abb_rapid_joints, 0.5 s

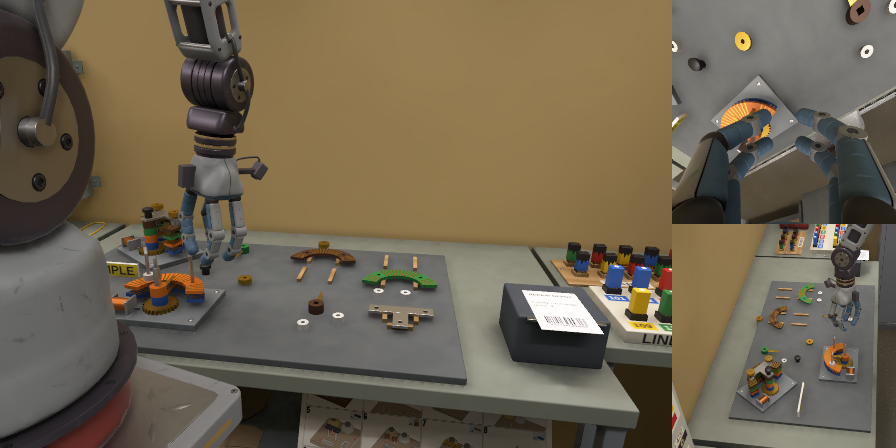R joints -15 28 129 16 24 113, 623 132 129, -5 11 -99, -40 -91 -8, 27, tips 19 -21 147, 18 22 147, -18 21 147, -18 -22 147. Torso joints 498. Base. Camera 84 -312 388, 87 38 -31, 40 -92 1
MoveAbsJ [-14.7,28.5,129.4,16.4,24.5,113.0], vmax, fine, tool0;
g_MoveTo 27.0;
Set_thumb [18.8,-21.2,146.7];
Set_index [18.4,21.8,146.8];
Set_middle [-18.4,21.1,146.9];
Set_ring [-18.4,-21.5,146.6];
Set_torso [498.3];
Set_base [0.0,0.0,0.0];

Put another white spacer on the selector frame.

MoveAbsJ [-1.9,34.7,131.9,4.8,14.4,71.4], vmax, fine, tool0;
g_MoveTo 26.9;
Set_thumb [18.8,-21.3,146.7];
Set_index [18.4,21.9,146.7];
Set_middle [-18.4,21.2,146.8];
Set_ring [-18.4,-22.0,146.5];
Set_base [0.0,0.1,0.0];
